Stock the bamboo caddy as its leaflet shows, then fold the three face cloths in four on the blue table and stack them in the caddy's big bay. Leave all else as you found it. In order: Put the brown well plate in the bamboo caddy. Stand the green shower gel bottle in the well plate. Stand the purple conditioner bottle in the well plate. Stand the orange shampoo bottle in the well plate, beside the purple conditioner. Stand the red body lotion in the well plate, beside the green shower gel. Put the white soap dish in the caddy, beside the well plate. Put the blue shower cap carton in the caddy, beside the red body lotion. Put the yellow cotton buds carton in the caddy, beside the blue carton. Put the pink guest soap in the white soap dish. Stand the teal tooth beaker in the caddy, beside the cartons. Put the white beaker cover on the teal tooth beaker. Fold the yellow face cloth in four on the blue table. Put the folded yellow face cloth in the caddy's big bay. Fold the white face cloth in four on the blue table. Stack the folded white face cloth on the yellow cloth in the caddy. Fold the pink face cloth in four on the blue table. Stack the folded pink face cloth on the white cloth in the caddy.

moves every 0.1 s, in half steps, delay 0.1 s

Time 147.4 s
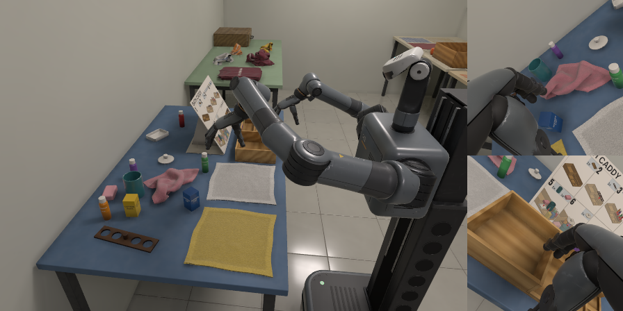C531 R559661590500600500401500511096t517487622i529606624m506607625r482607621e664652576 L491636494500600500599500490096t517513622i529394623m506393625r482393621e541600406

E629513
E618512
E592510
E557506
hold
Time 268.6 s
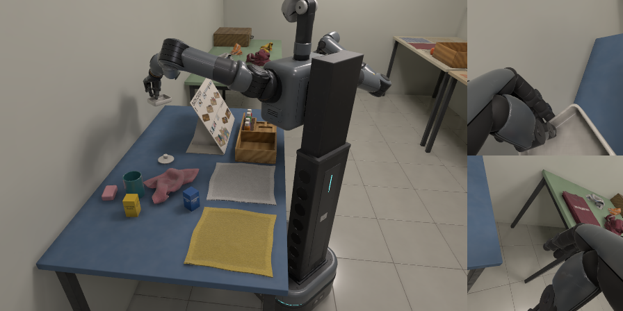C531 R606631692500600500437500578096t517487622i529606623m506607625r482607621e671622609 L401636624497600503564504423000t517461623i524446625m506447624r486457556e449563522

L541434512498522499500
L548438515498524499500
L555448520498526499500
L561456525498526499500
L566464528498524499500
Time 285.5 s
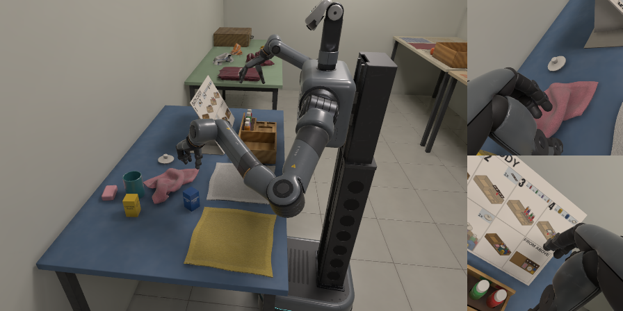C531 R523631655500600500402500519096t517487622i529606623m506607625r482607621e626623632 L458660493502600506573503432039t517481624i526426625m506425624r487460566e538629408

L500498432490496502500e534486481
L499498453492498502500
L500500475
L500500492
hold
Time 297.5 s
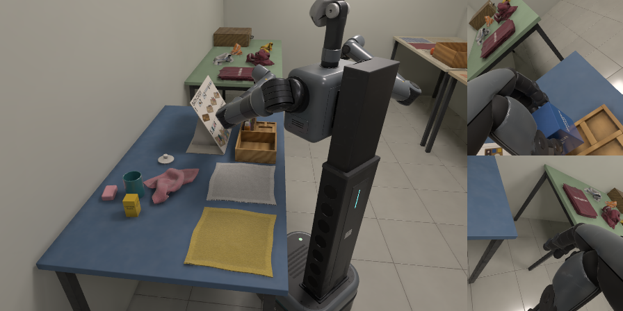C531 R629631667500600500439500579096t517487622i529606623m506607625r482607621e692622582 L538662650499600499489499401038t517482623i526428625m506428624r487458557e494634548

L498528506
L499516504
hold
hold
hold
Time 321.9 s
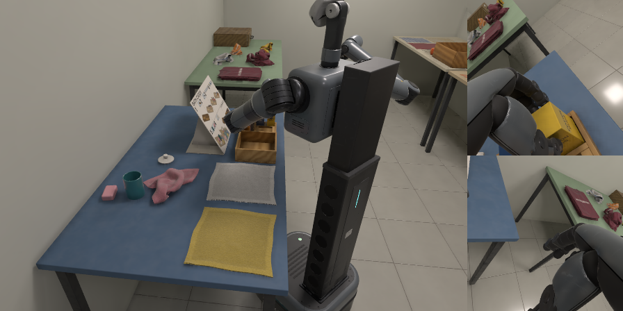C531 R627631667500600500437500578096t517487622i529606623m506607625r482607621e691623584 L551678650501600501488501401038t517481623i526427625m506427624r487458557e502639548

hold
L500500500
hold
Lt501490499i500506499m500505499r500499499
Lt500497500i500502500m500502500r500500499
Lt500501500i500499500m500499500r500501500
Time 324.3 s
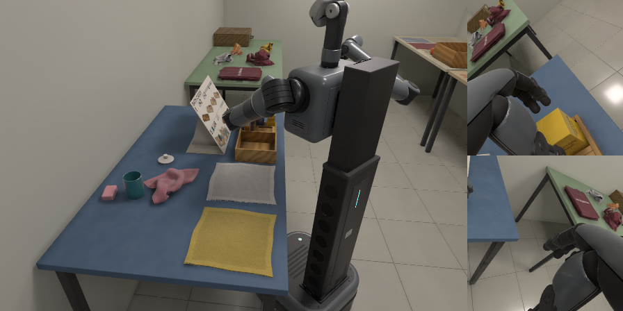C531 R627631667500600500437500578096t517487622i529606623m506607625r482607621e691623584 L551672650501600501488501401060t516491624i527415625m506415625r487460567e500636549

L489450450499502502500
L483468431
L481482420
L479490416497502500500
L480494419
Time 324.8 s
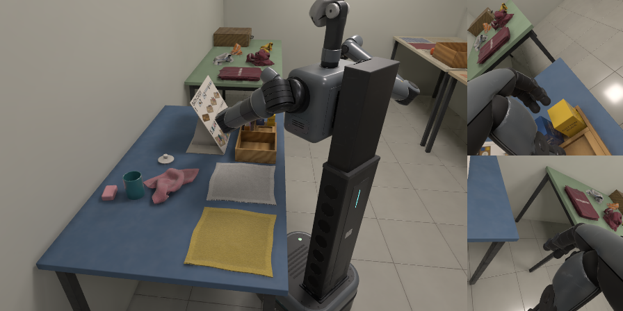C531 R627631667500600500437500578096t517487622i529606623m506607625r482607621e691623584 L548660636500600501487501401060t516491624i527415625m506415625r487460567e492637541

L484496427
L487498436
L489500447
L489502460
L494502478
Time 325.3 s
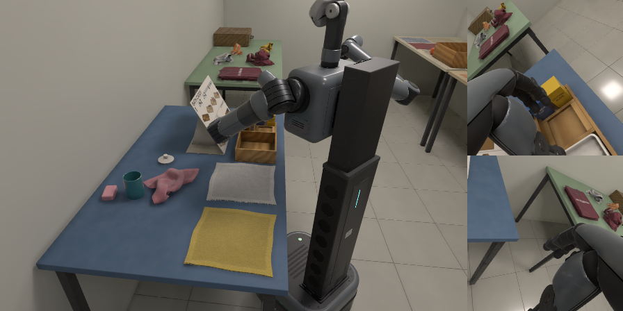C531 R627631667500600500437500578096t517487622i529606623m506607625r482607621e691623584 L544659617500600501486501401060t516491624i527415625m506415625r487460567e485640527

hold
hold
L502500501
hold
hold
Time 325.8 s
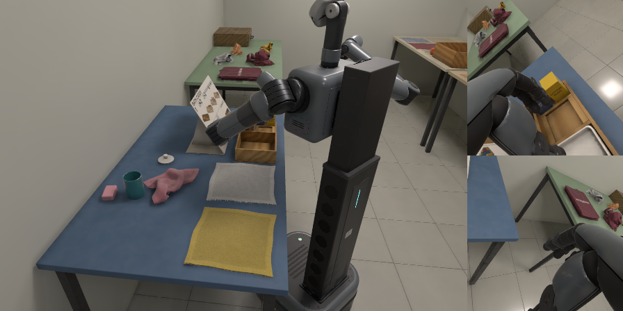C531 R627631667500600500437500578096t517487622i529606623m506607625r482607621e691623584 L543659615500600500486500401060t516491624i527415625m506415625r487460567e484641525

B500500503
B500500512
B500500525
R497500500 L497500498 B500500540
B500500551
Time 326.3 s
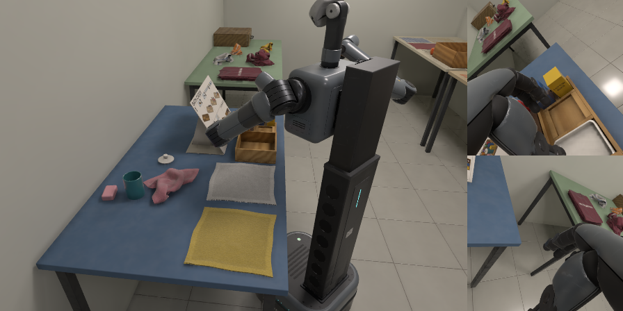C531 R620631669500600500434499575096t517487622i529606623m506607625r482607621e689623587 L539659612500600500491500400060t516491624i527415625m506415625r487460567e484641522

R496498499 B500500561
R496498499 B500500568
B500500573
L499500499 B500500575
B500500576
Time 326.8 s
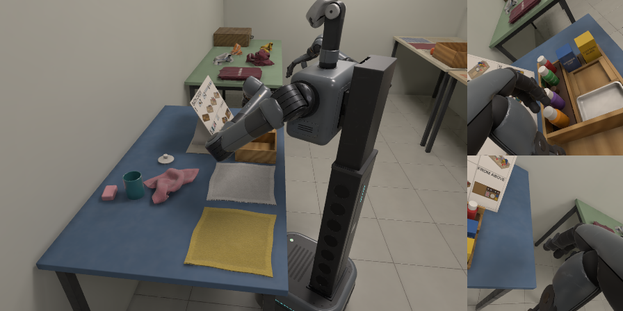C531 R578631671500600500416500554096t517487622i529606623m506607625r482607621e665622612 L515659594500600500518500402060t516491624i527415625m506415625r487460567e488641490

B500500574
B500500570
B500500563
B500500554
B500500543
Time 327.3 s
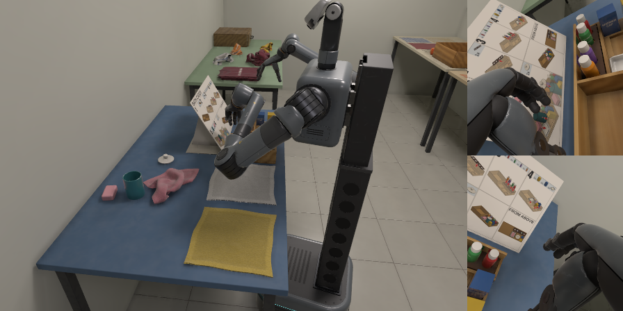C531 R543631663500600500406500533096t517487622i529606623m506607625r482607621e644622625 L500659574500600500540500408060t516491624i527415625m506415625r487460567e496641469

R503500501 L503500501 B500500530
B500500517
R505500503 L501500504
L501498504
hold
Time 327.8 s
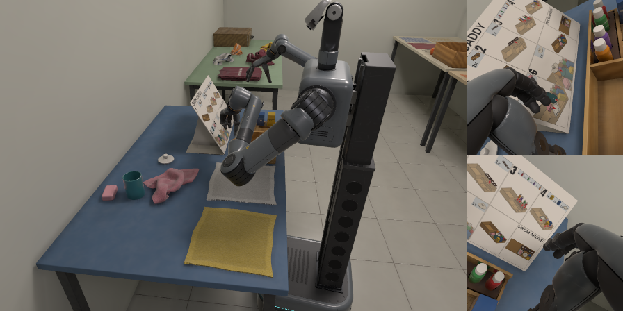C531 R532631659500600500403500526096t517487622i529606623m506607625r482607621e633623630 L496659567500600500547500412060t516491624i527415625m506415625r487460567e502641460

hold
L499500498
hold
hold
L489500485500496500500t500502500i500498500m500498500
L475502468500492500500t500508500i501493500m500493500
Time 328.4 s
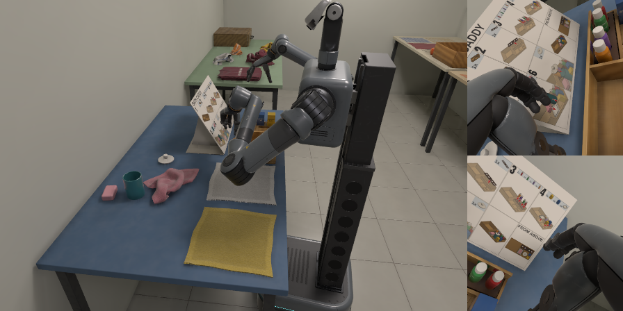C531 R533631659500600500403500526096t517487622i529606623m506607625r482607621e634623630 L496659567500600500547500412060t516491624i527415625m506415625r487460567e502641459

L464504455500490500500t500513500i501488500m500488500
L457504445500488500500t501513500i501488500m500488500
L451504438500484500500
L445504436500482500500
L445502434500482500500
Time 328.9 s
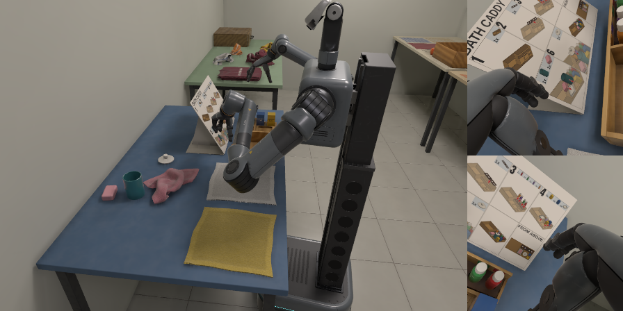C531 R533631659500600500403500526096t517487622i529606623m506607625r482607621e634623630 L486660555500600500556500417089t517506624i528401625m506401625r487460567e505640448

L442502432498484501500
L440500433498490501500
L439500436497494503500
L438500438
L438498438497498503500
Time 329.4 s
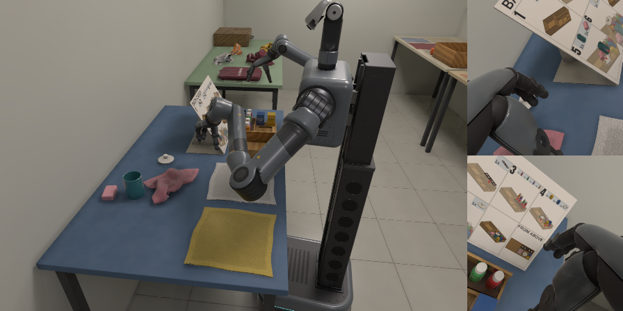C531 R533631659500600500403499526096t517487622i529606623m506607625r482607621e634623630 L470660537499600499566500425090t517507624i528400625m506400625r487460567e509636434

L438496438497498505500
L439496442497498505500
L445498448497500503500e503472476
L452496455497500503500
L459496465
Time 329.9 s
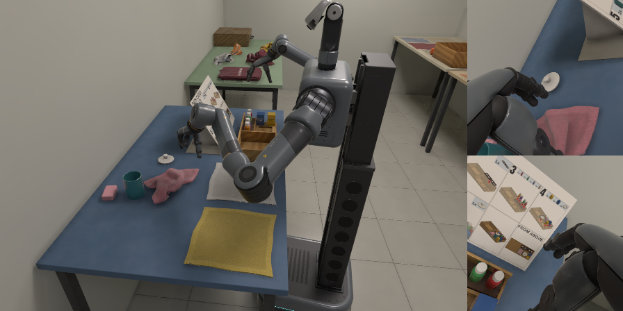C531 R533631659500600500403499526096t517487622i529606623m506607625r482607621e634623630 L454659521496600497566500425090t517507624i528400625m506400625r487460567e512629425

L470498474
L482498485498500501500
hold
hold
hold
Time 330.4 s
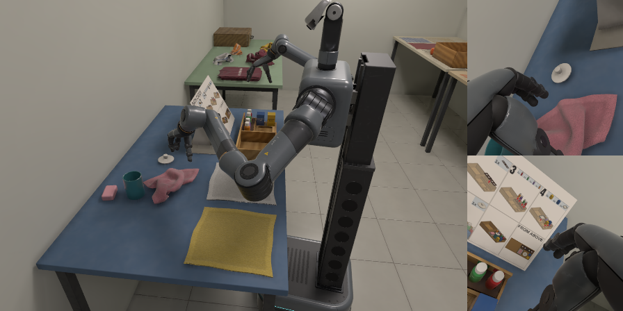C531 R533631659500600500403500526096t517487622i529606623m506607625r482607621e634623630 L447659515495600495566500425090t517507624i528400625m506400625r487460567e512626423

B504500500
B517500500
B533500500
B544500500
B547500500
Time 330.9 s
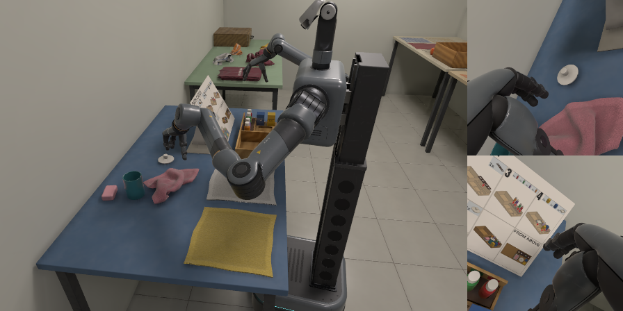C531 R525630661499600500403499526096t517487622i529606623m506607625r482607621e627623631 L439658517494600495566500425090t517507624i528400625m506400625r487460567e505626425

B542500500
B530500500
B513500500
hold
hold
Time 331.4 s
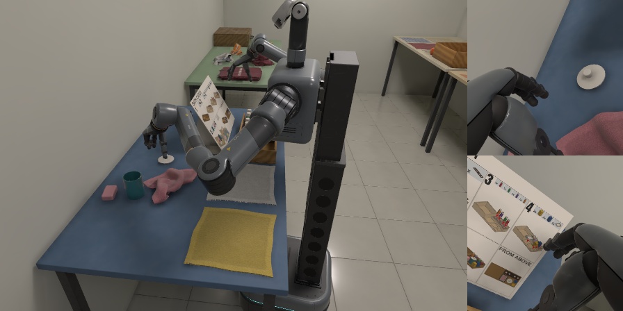C531 R507631666500600500403500526096t517487622i529606623m506607625r482607621e609623636 L422659521496600495566499425090t517507624i528400625m506400625r487460567e487626430

hold
hold
hold
hold
hold
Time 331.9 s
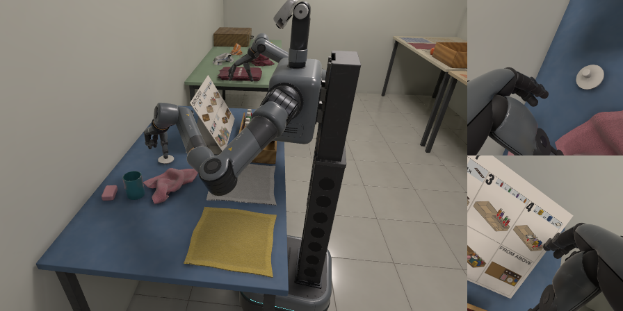C531 R508631666500600500403500526096t517487622i529606623m506607625r482607621e609623636 L422659521495600495566500425090t517507624i528400625m506400625r487460567e488626430

L488498489499506503500
L470500480497512505500
L458500474497518505500
L450500470497522505500
L443498466496524508500
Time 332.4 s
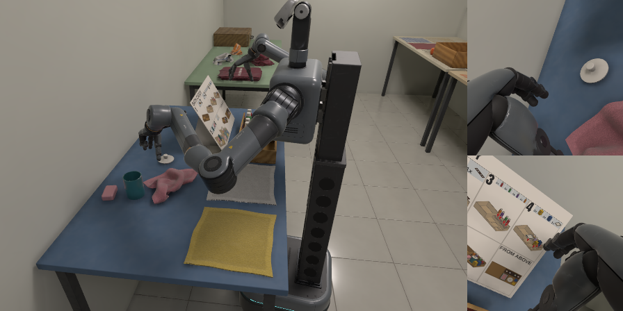C531 R508631666500600500403500526096t517487622i529606623m506607625r482607621e609623636 L416659517492599494558500419090t517507624i528400625m506400625r487460567e487624429

L439498461497526509500
L436498460495528510500
L435500460495528510500
L433504463497528509500
L433508463496528508500
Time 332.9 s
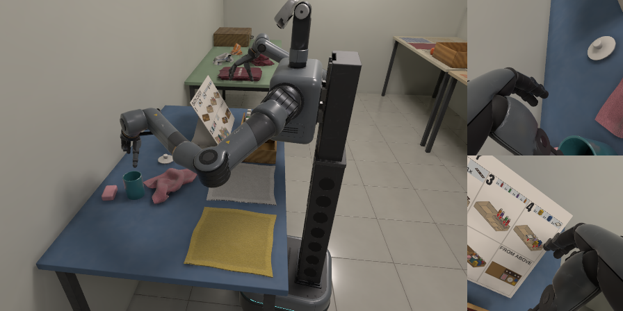C531 R508631666500600500403499526096t517487622i529606623m506607625r482607621e609623636 L399659506482598493536500407090t517507624i528400625m506400625r487460567e483620430

L433514463496526508500
L436524464498524507500
L442536470499524509500
L449544479499524509500
L463550489497516505500
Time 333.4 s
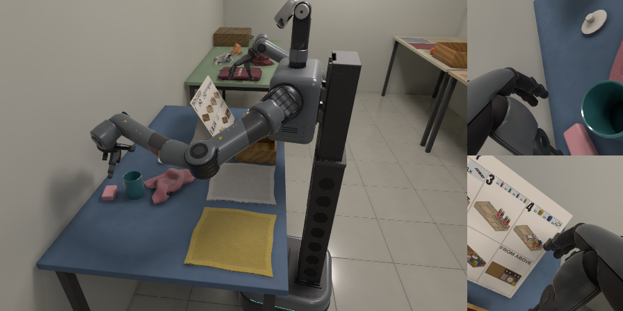C531 R508631666500600500403499526096t517487622i529606623m506607625r482607621e609623636 L381665497474597497512500401090t517507624i528400625m506400625r487460567e476620440

L476550497499506503500
L488544502
L492536501
L496520499
L500506500500502500500
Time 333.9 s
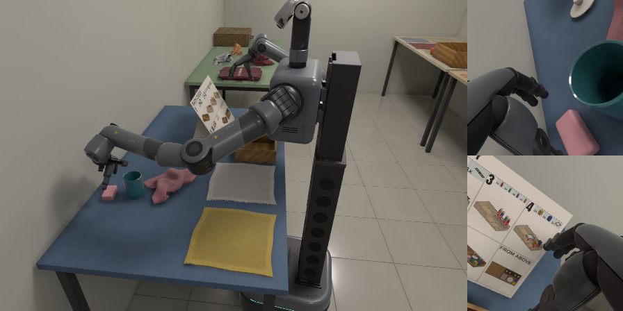C531 R508631666500600500403500526096t517487622i529606623m506607625r482607621e609623636 L376677497473596498507500400090t517507624i528400625m506400625r487460567e472622449

hold
hold
L497510499
L493522498500498500500
L492530501
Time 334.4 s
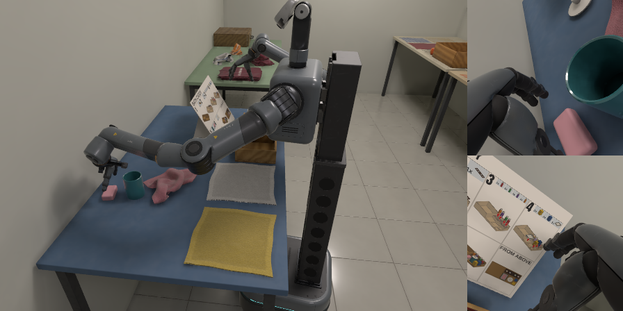C531 R509631666500600500403499526096t517487622i529606623m506607625r482607621e609623636 L376679496473596498506500400090t517507624i528400625m506400625r487460567e472623450

L494534500
L497534499
L500530500
L500526500
L500524500
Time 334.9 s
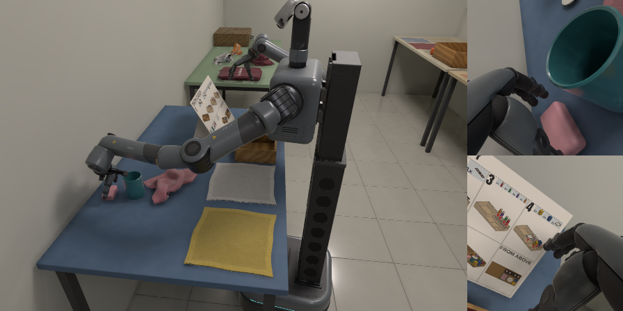C531 R508631666500600500403500526096t517487622i529606623m506607625r482607621e609623636 L374687496473596498507500400090t517507624i528400625m506400625r487460567e471625455

L500520500
L500516500
L500510500
L500502500
hold
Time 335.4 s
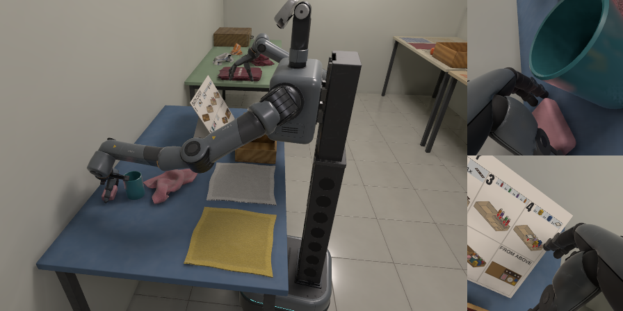C531 R508631666500600500403500526096t517487622i529606623m506607625r482607621e609623636 L374692496473596498507500400090t517507624i528400625m506400625r487460567e470626457

hold
Lt500497500i500502500m500502500
Lt500495500i500504500m500504500
Lm500505500
Lt499496500i500503500m500505500
Lt499496500i500503500m500505500
Lt500496500i500503500m500505500
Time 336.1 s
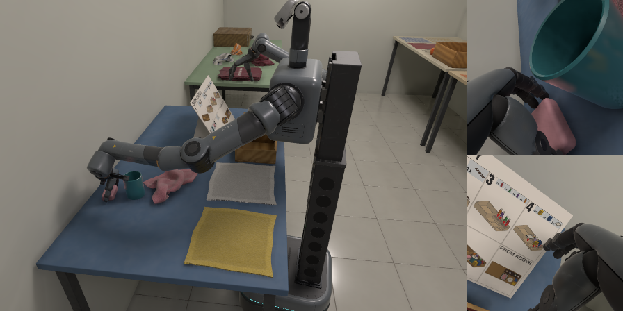C531 R508631666500600500403500526096t517487622i529606623m506607625r482607621e609623636 L374691496473596498507500400080t517501624i528405625m506406625r487460567e471626457

Lt500496500i500503500m500505500
Lt500496500i500503500m500505500
Lt500501500i500503500m500500499
Li500503500m500499500
Li500503500
Lt500499500i500499500m500501500
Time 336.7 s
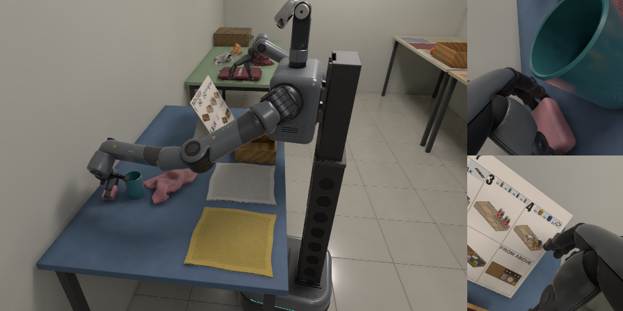C531 R508631666500600500403500526096t517487622i529606623m506607625r482607621e609623636 L374691496473596498507500400073t517499624i528410625m506410624r487460567e471626457

Lt500492501i500502500m500505500r500500499
Lt501484500i500506500m500508499r500500497
Lt501481500i499509500m500509499
Lm500509499r500500497
Lt501481499i499509500m500510499r500500497
Lr500500497
Lr500500497
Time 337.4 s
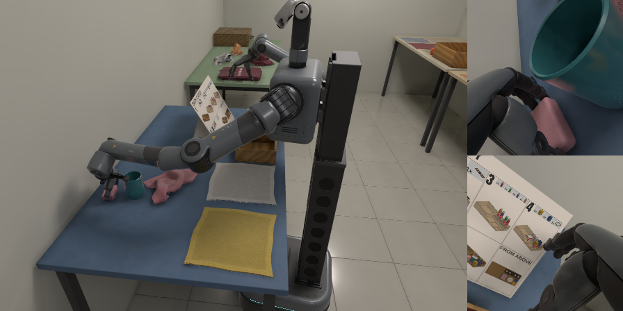C531 R508631666500600500403500526096t517487622i529606623m506607625r482607621e609623636 L374692496473596498507500400069t517496624i527411625m506411624r487460562e471626457

Lr500500497
hold
Lt501482500r500499498
hold
hold
L500480500r500499499
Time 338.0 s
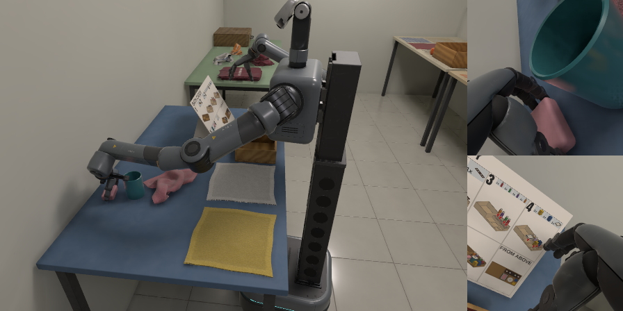C531 R508631666500600500403500526096t517487622i529606623m506607625r482607621e609623636 L374692496473596498507500400069t517497624i527411625m506411624r487459558e471626457

L502456499
L504438499
L506428498e503476465
L511420501500496500500
L522416503500492500500
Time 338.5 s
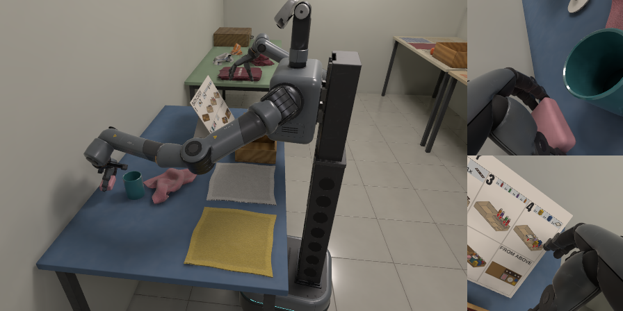C531 R508631666500600500403500526096t517487622i529606623m506607625r482607621e609623636 L375677496473596498507500400069t517497624i527411625m506411624r487458557e471623451

L539424510499490498500
L554434516501486497500
L565454525503480495500
L574472533502474493500
L578482540504474492500
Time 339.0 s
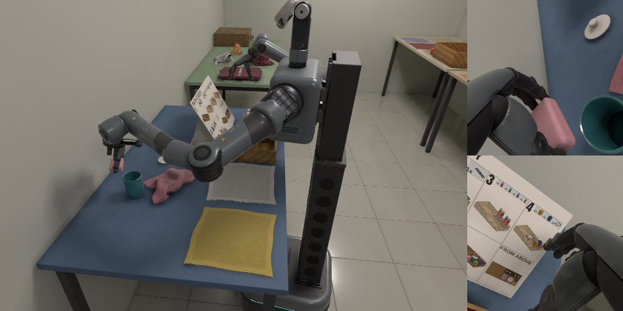C531 R508631666500600500403500526096t517487622i529606623m506607625r482607621e609623636 L389660501475597494522500402069t517497624i527411625m506411624r487458557e478619436

L579486544504476492500
L578488546502478493500
L576492547501478491500
L576496547502480493500
L578498546502486493500
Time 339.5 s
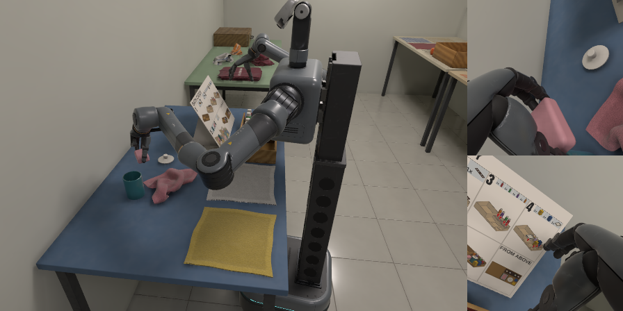C531 R508631666500600500403500526096t517487622i529606623m506607625r482607621e609623636 L410657513483598492543500410069t517497624i527411625m506411624r487458557e486620428

L577500544503492495500
L576500547503498495500
L577500549
L577500549501502497500
L576500547503504497500
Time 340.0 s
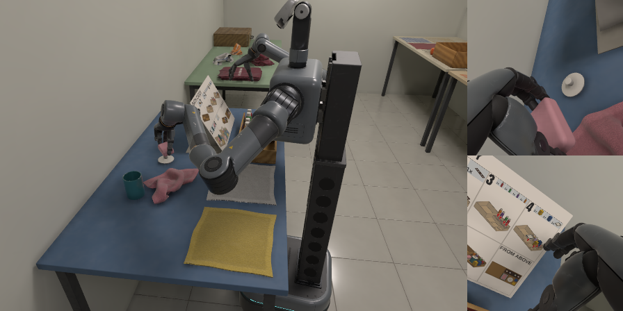C531 R508631666500600500403500526096t517487622i529606623m506607625r482607621e609623636 L431657526486599493547500412069t517497624i527411625m506411624r487458557e488624428

L577500549503504495500
L575498549501502496500
L571498551501502496500
L565500546
L557498540501502497500
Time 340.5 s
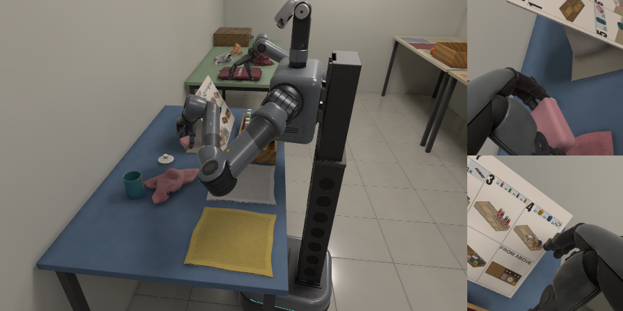C531 R508631666500600500403500526096t517487622i529606623m506607625r482607621e609623636 L453657540490599494545500411069t517497624i527411625m506411624r487458557e486632436

L546498531
L535500524501500497500
L519500515
hold
hold
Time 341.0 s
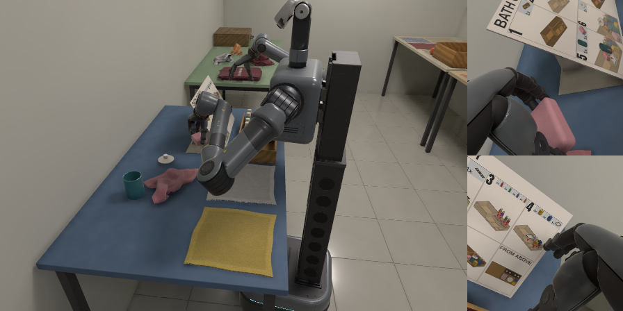C531 R508631666500600500403500526096t517487622i529606623m506607625r482607621e609623636 L461657546491599495545500411069t517497624i527411625m506411624r487458557e485635440

hold
B496500500
B484500500
L504498499 B468500500
B456500500
B453500500
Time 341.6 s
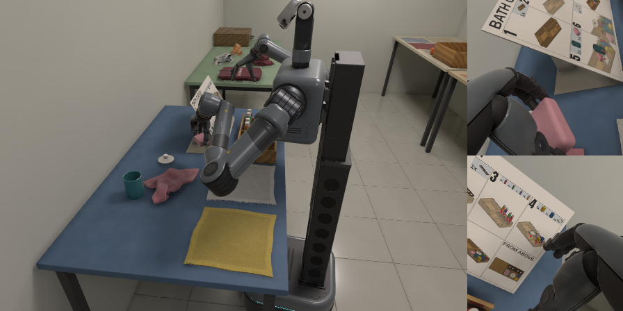C531 R513632664500600500403500526096t517487622i529606623m506607625r482607621e616623634 L466658544492600495545499411069t517497624i527411625m506411624r487458557e491635438

B458500500
B470500500
B486500500
B498500494
B501500482
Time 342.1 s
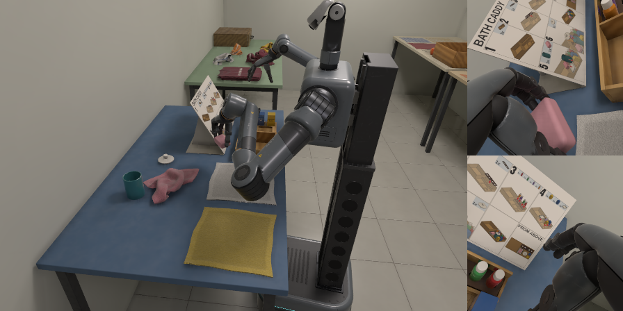C531 R534630659499600500403499526096t517487622i529606623m506607625r482607621e634623630 L486657539491599495545500411069t517497624i527411625m506411624r487458557e509635434

B501500467
R509498501 B500500454
L507496502 B500500443
B500500435
L499500503500502500500 B500500430
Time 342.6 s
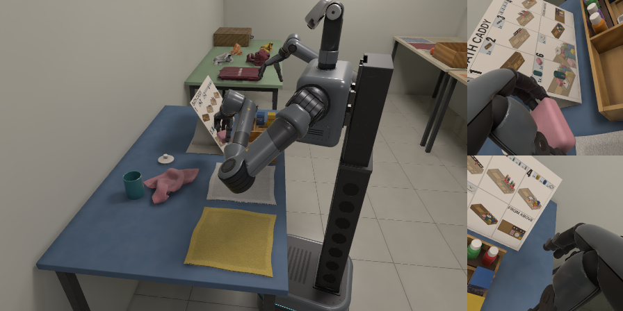C531 R552631666500600500408500538096t517487622i529606623m506607625r482607621e648623623 L489657553491599496533500406069t517497624i527411625m506411624r487458557e499635445

R500500500 B500500426
B500500424
B500500425
B500500428
B500500434
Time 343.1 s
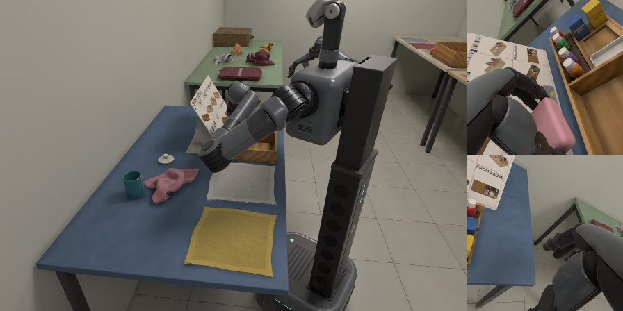C531 R593631671500600500421500562096t517487622i529606623m506607625r482607621e674623604 L502657580490599499505500400069t517497624i527411625m506411624r487458557e482635473

B500500442
R499500499 L499500499t500481499i500509500r500499499 B500500453
R498500499 B500500464
R497500500 B500500477
L497500498
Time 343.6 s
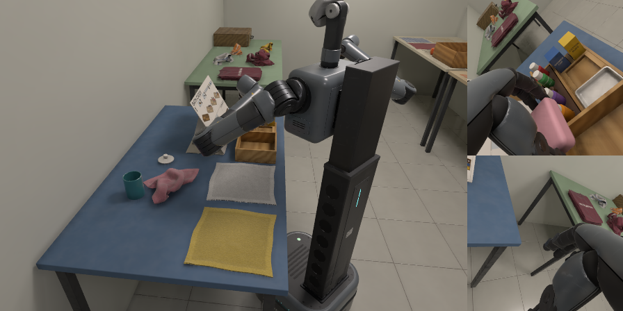C531 R624631668500600500436499576096t517487622i529606623m506607625r482607621e690623585 L516657597490599501485500401069t516496624i527411625m506411624r486457556e475635497

R496498499 L497500498500498500500
R496498499
hold
hold
hold
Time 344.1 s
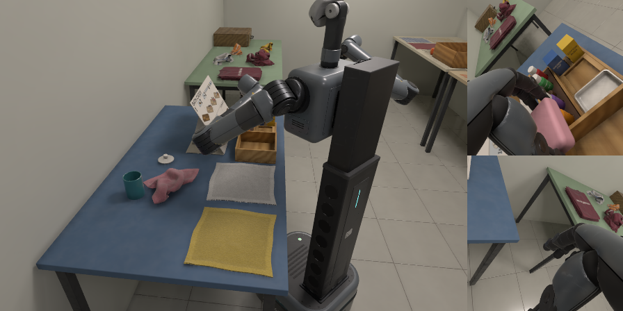C531 R626631667500600500437500577096t517487622i529606623m506607625r482607621e691623584 L517657598490599501484500401069t516496623i527411625m506411624r486457556e475635498

hold
hold
L506500505500508500500t502481500
L513500509500516500500
L518498513500522500500
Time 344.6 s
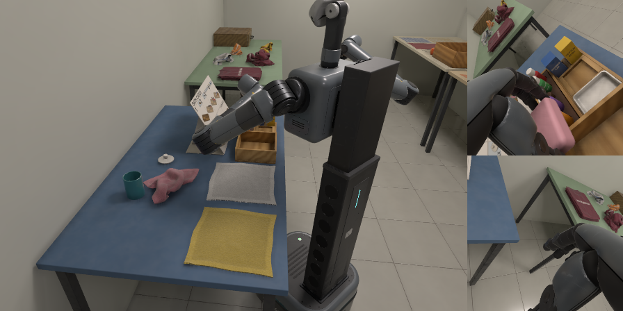C531 R626631667500600500437500577096t517487622i529606623m506607625r482607621e690623584 L518657599490599502480500402069t516497624i527411625m506411624r486457556e475635499

L521500515500526500500
L523500517500530500500
L524502518501532498500
L524502518501534498500
L525502516500534500500
